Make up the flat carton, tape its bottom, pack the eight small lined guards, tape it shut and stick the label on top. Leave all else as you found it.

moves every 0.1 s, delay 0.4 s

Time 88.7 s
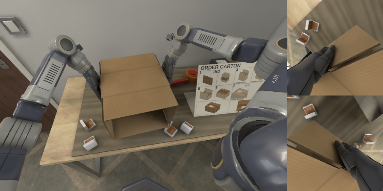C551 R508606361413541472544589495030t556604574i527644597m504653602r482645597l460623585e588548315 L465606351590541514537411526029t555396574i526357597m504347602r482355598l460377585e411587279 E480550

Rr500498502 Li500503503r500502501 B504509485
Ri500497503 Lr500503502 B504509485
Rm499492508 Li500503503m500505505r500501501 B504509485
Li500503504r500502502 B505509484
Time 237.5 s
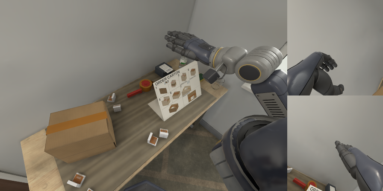C550 R532572348468582547452443567028t555604574i526641600m504653602r483645598l460623585e613589267 L382575309495582557507557418052t515487624i521420625m505420625r488419622l472418609e383548179 E480550

Ri500500499
Ri501503496
hold
hold
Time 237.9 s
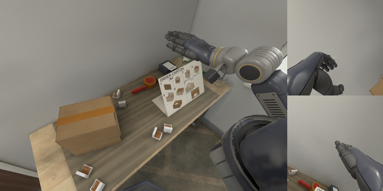C550 R532572348468582547453443567029t555604574i526643598m504653602r483645598l460623585e614589268 L383575309495582557507557418052t515487624i521420625m505420625r488419622l472418609e384547181 E480550

hold
Ri500503496
R500503499e500504501 L500503499e499503501
R501509500e500509501 L501509500e499509501
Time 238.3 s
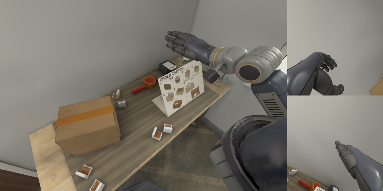C550 R532573348467582547453443567028t555604574i527640601m504653602r483645598l460623585e613589267 L382575308495582557507557418052t515487624i521420625m505420625r488419622l472418609e383548179 E480550

R501514500e500514501 L502514500e500515501
R501518499e500518500 L501517499e500518500
R501522498e499523499 L501521498e500521500
R501526498e498527497 L500526498e500523500
